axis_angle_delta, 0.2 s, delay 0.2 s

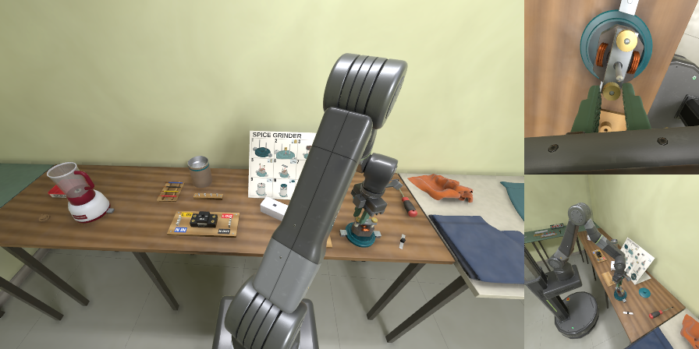R 437 -330 109, 0 0 -100, -94 -33 0, 23. Base. Camera -83 1 738, 76 3 -64, 4 -100 0

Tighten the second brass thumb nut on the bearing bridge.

position: 0.0 0.0 0.0; rotation: -0.05 0.02 -1.00 2.1; gripper: 1.1
